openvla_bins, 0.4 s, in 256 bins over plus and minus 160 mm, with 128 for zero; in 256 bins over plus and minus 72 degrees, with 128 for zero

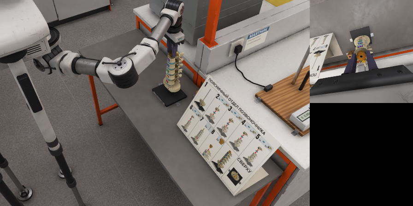R 77 -235 1391, 0 66 75, -52 -64 57, 28. Base. Camera 1171, 1 -66 -75

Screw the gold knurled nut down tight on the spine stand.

128 128 128 128 128 128 54 128 128 128
